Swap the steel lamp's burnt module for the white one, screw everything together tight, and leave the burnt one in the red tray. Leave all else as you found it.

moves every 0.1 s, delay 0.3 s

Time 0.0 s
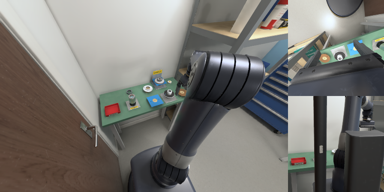C547 R569613360500600500404500473110e537530286

hold
B502496502
B506487506
B512475512
B518464518
B523455523
R501500501 B526449526
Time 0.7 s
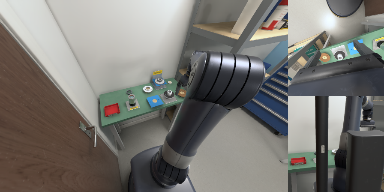C547 R569613360501600500404500473110e536530285

B527446527
B527447527
B525450525
B521457521
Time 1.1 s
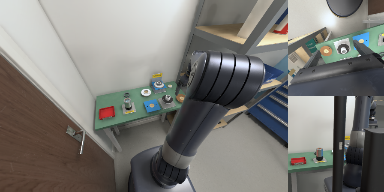C547 R569613360500600500404500473110e537530286

B517467517
B512478512
B505490506
hold
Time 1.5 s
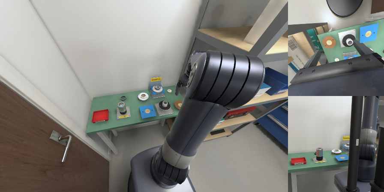C547 R568613360500600499404500473110e536530285

hold
hold
hold
R489502500500507500495
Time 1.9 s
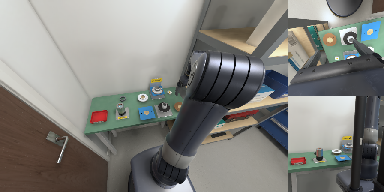C547 R569613360500600500404500473110e537530286

R476504499500515500490
R463506499501523500500
R454509499500529501495
R449510498500532501500
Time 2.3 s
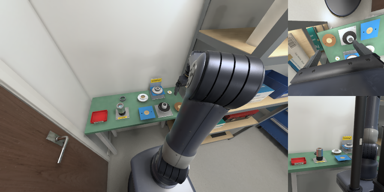C547 R563614360500600500401500484100e535529285

R448510499500532500495
R448510499500533500500
R447510499500533501495
R447511498500533501500
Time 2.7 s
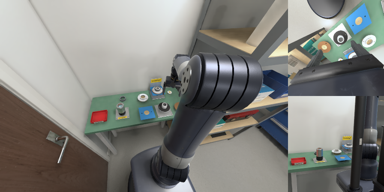C547 R542618360501600500405501530090e531529282

R448511499500533501495
R448510499500533501500
R447511499500533501500
R447511499500533501500
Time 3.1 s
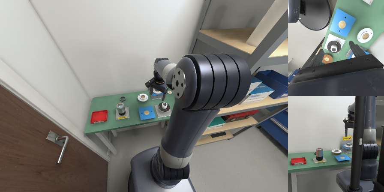C547 R519623360501600500431501572080e527529283

R447511499500533501500
R447511500500533501500
R449511500500533501500
R449511499500533501500
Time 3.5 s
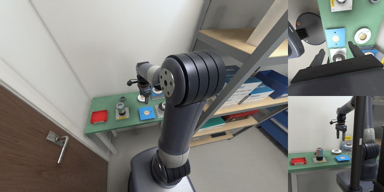C547 R498627360501600500468500595080e523530287

R448511499500533501500
R450511499500533500500
R453512499500532500500
R465510500500525501500
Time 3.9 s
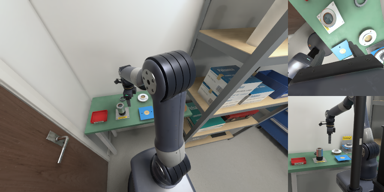C547 R475632360500600500517500599080e514533294

R477508500500519501500
R489506500500510501500
R497504500
hold
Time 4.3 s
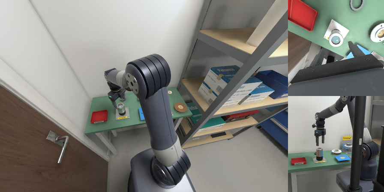C547 R456638360501600500559500581080e502539301

hold
R502499499
hold
hold
hold
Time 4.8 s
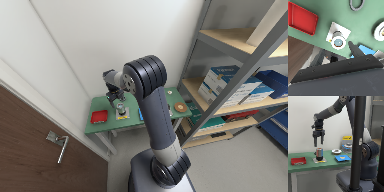C547 R455639360500600500561500579080e501539301

hold
R502499499
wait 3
R503507503500500500497
R505515506
R504524505500501500500
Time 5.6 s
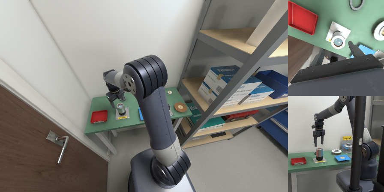C547 R455639360500600500561500579080e501539301

R503529503
R502527501501501500500
R501521500501501500500
R500512499
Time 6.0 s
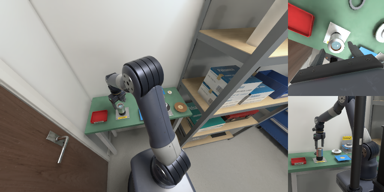C547 R457647361500600499561500579077e500541304

R501505499500501500500
hold
hold
R501499500500500501471
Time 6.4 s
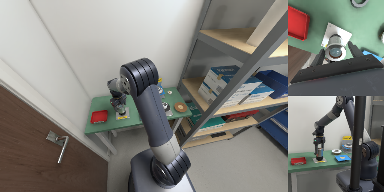C547 R457655362500600500562500578077e497544308

hold
hold
hold
hold
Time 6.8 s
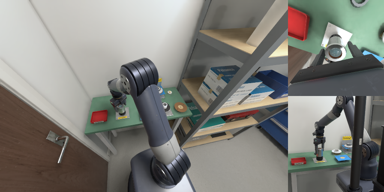C547 R457655362500600500563500578071e497544308

hold
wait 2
R501499500501492499500
R501499500501481499500
R501499500501465500500
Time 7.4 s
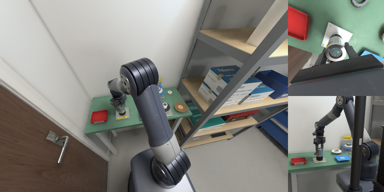C547 R457655362500600500563500578058e497544308

R501499500501452500500
R501499500501446500500
R501499500501445500500
R501499500501445500500
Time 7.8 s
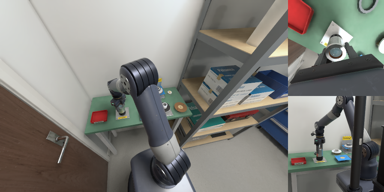C547 R457655361500600500529500596058e497544308

R501499499501446500500
R501499499501445500500
R501499499501446500500
R501499499501445500500
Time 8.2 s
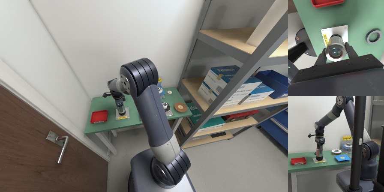C547 R457655362500600500449500586058e497544308

R501499499501446500500
R501499498501446500500
R501499498500445500500
R502499498500445500500
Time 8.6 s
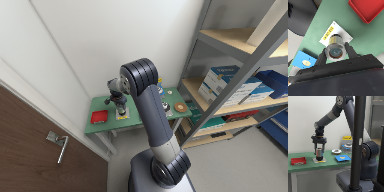C547 R457655362500600500404500529058e497544308

R502499498500446500500
R502499498500445499500
R502499498500445499500
R503499499500446499500
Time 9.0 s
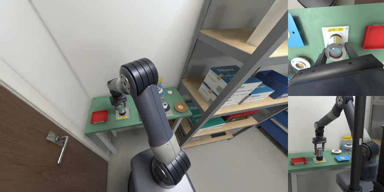C547 R456655362500600500414500450058e497544308

R503499499501445499500
R503499499501446499500
R503499499501446499500
R503499500501445500500
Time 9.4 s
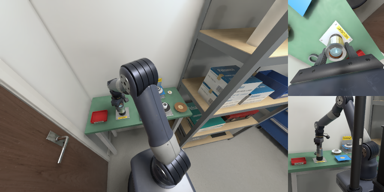C547 R456655362500600500479500402058e497544308

R503499500501445500500
R502499500501445500500
R502499500501445500500
R502499500501446500500
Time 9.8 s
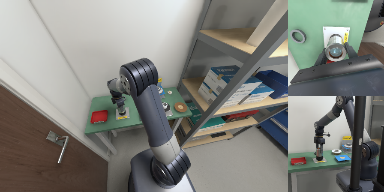C547 R456655361500600500558500419058e497544308

R502499501501447500500
R502499501501455500500
R502499501501466500510
R501499501501482500507
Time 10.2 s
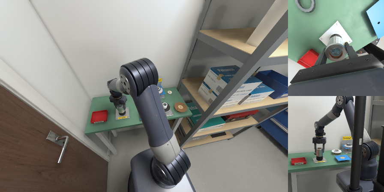C547 R456655361500600500599500488058e497544308

R501500500500494500500
R501500499500499500500
R501499499500501500500
R501499499500508500500
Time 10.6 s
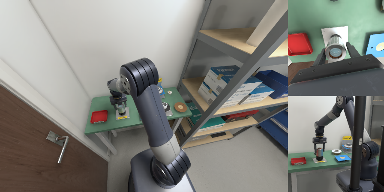C547 R457655362500600501592499539065e497544308

R501499500500518500500
R501499500500534500500
R501500500501548500500
R501500499501553501500
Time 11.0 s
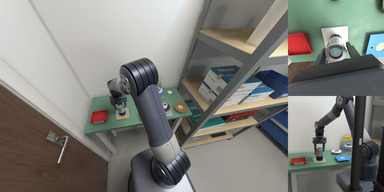C547 R457655362501600500594499535065e497544308

R501499499500555501500
R501499500500556501500
R501500500500555500500
R501500499500555500500
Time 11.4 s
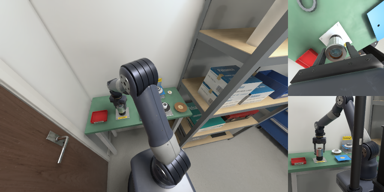C547 R457655361500600501593500462065e497544308

R501499499500554500500
R501499499500554501500
R501499500500555501500
R501499500500555500500
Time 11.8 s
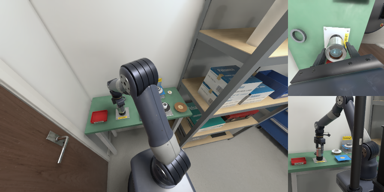C547 R457655362501600501534501406065e497544308

R501500500500555500500
R501500499500554501500
R501499499500555501500
R501499500500554501500
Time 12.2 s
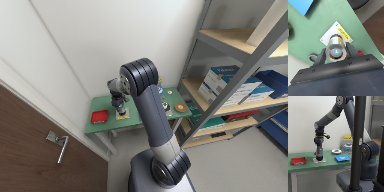C547 R457655362501600501453501412065e497544308

R501499500500555500500
R501500499500555500500
R501500499500554501500
R501499499500555501500
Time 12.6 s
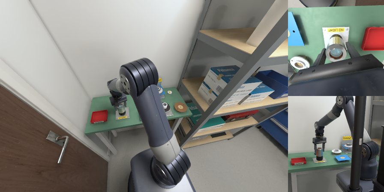C547 R457655362500600501403501475065e497544308

R501499500500553500500
R501499500500547500500
R501500500500539501500
R501499499500523501500
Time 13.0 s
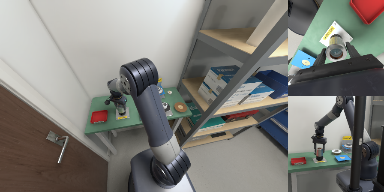C547 R457655362500600500416500555065e497544308

R501499499500508500500
hold
R501500500500499500483
hold
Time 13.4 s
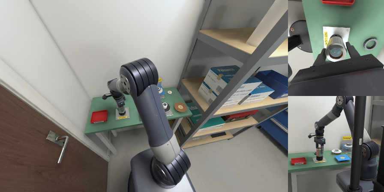C547 R457655362500600500451500587065e497544308

hold
R501499499
hold
hold
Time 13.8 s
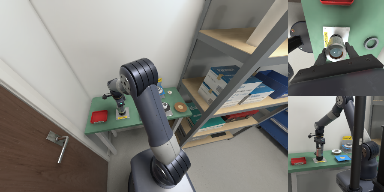C547 R457655362500600500451500587058e497544308

R501499499500492500500
R501499499500482500500
R501499499500466500500
R501499499500452500500
R501499499500447500500
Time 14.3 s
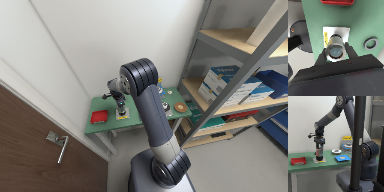C547 R457655362500600500443500582058e497544308

R501499499500446500500
R501499499500446500500
R501499499500445500500
R501499499500446500500
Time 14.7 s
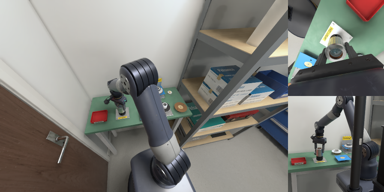C547 R457655362500600500403500526058e497544308

R502499499500445500500
R502499499501445500500
R502499499501444500500
R502499499500445500500
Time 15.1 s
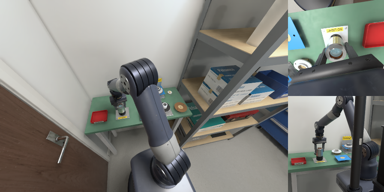C547 R456655362500600500411500455058e497544308

R502499499501446500500
R502499499501445500500
R502499499501446500500
R502499500501446500500
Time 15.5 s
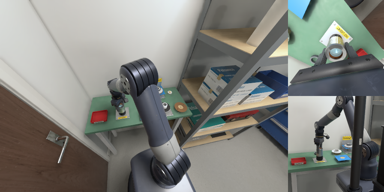C547 R456655362500600500473500404058e497544308

R502499500501445500500
R502499500501445500500
R502499500501445500500
R502499500501446500500
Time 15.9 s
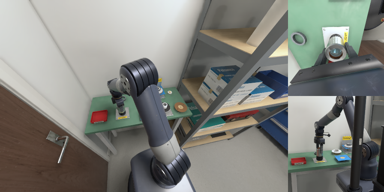C547 R456655361500600500562500421058e497544308

R502499500501446500500
R502499500501451500500
R501499500501461500510
R501499500501476500508
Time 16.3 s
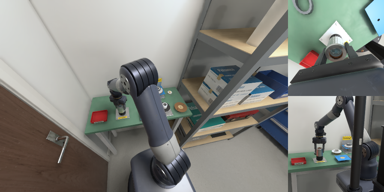C547 R456655361500600500598500482058e497544308

hold
hold
R501499500500502501500
R501499500500508501500
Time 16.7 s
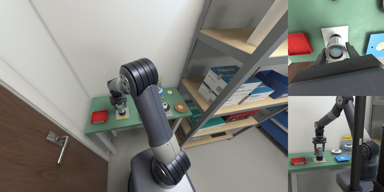C547 R457655361501600500592499540066e497544308

R501500500500518500500
R501500499500533500500
R501499499500547500500
R501499500500554500500
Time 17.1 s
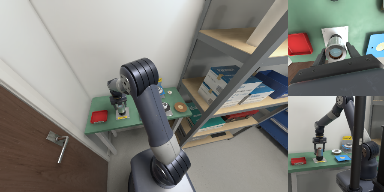C547 R457655362500600500595500531066e497544308

R501499500500555500500
R501499499500555500500
R501499499500555500500
R501500500500555500500
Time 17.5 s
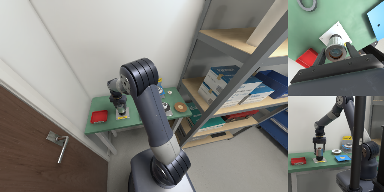C547 R457655362500600500596500472066e497544308

R501500500500555501500
R501499500500555501500
R501499499500555500500
R501499499500554500500
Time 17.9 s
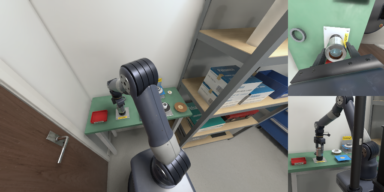C547 R457655362501600500535500406066e497544308

R501499499500555500500
R501499500500554500500
R501500500500555501500
R501500499500554501500
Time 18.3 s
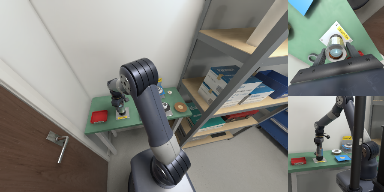C547 R457655362500600500463501407066e497544308

R501499499500554500500
R501499500500555500500
R501499500500554501500
R501499499500554501500
